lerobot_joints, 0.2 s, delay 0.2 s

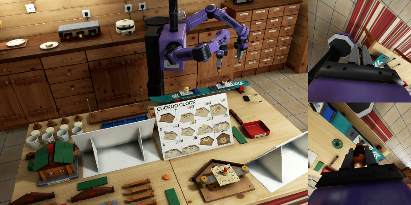R joints 122 48 73 124 82 102 -127, 366 -131 236, -3 2 -100, 22 97 1, 33. L joints 117 29 56 88 -39 -87 -62, 536 141 168, 0 0 -100, 70 -71 0, 12. Torso joints 737. Base. Camera 246 -1825 1078, -17 80 -57, 98 17 -6
{"right_j1.pos": 121.5, "right_j2.pos": 48.3, "right_j3.pos": 73.3, "right_j4.pos": 124.3, "right_j5.pos": 82.2, "right_j6.pos": 102.2, "right_j7.pos": -127.2, "right_grip.pos": 35, "left_j1.pos": 116.8, "left_j2.pos": 28.8, "left_j3.pos": 56.4, "left_j4.pos": 88.3, "left_j5.pos": -39.3, "left_j6.pos": -86.7, "left_j7.pos": -61.6, "left_grip.pos": 13, "t1.pos": 737.1, "forward.pos": 0.0, "left.pos": 0.0, "turn_left.pos": 0.0}

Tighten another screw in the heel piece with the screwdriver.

{"right_j1.pos": 121.9, "right_j2.pos": 48.1, "right_j3.pos": 72.9, "right_j4.pos": 124.2, "right_j5.pos": 82.2, "right_j6.pos": 102.2, "right_j7.pos": -133.2, "right_grip.pos": 0, "left_j1.pos": 116.8, "left_j2.pos": 28.8, "left_j3.pos": 56.4, "left_j4.pos": 88.3, "left_j5.pos": -39.3, "left_j6.pos": -86.7, "left_j7.pos": -61.6, "left_grip.pos": 0, "t1.pos": 737.1, "forward.pos": 0.0, "left.pos": 0.0, "turn_left.pos": 0.0}
